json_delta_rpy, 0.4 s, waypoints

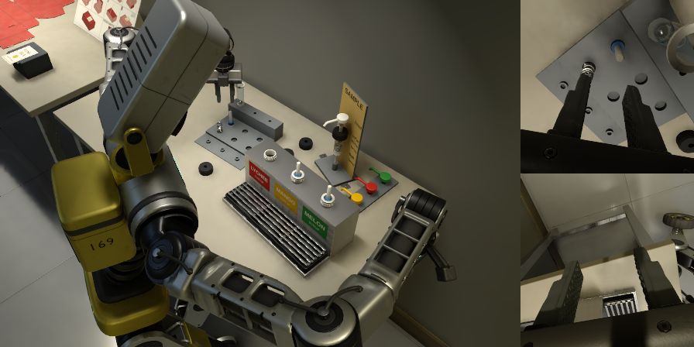R 449 -340 243, 0 0 -100, -96 -29 0, 50. L 389 493 133, 0 1 -100, 91 -41 -1, 32. Base. Camera -2 -694 1062, 28 64 -72, 92 -40 0

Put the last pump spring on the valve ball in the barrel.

{"left": {"position": {"x": -31.4, "y": -15.3, "z": -52.6}, "rotation": {"roll": -0.2, "pitch": 0.1, "yaw": 0.0}}, "base": {"forward": -0.1, "left": 0.0, "turn_left": 0.0}}
